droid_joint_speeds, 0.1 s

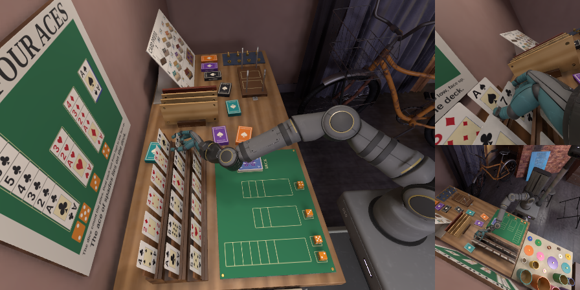R joints 52 72 54 72 18 -45 20, 713 -282 927, 98 1 -21, 1 -100 0, 28, tips 12 12 105, 12 68 106, 5 36 57. Torso joints 494. Base. Camera 560 235 1524, 1 -64 -77, -100 4 -4

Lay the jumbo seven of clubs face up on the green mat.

[-0.01, -0.14, 0.03, -0.01, 0.19, 0.06, -0.13, 0.84, 0.000, 0.000, 0.000, 0.000, 0.000, 0.000, 0.000, 0.000, 0.000, 0.000, 0.000, 0.000, 0.00]
